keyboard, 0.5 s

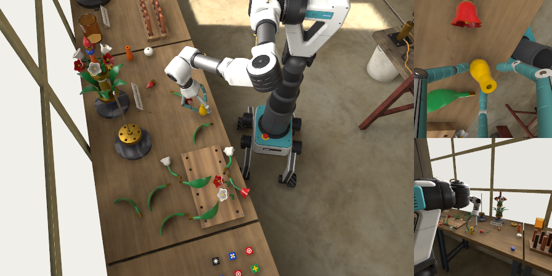R -8 1241 859, 33 94 7, 92 -34 19, 55, tips 0 -34 200, 29 17 199, -29 17 200. Base. Camera 1289, 1 87 49, 100 -1 0

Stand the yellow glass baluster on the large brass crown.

> f13 x1 thumb 0 2 0 middle 1 -1 0
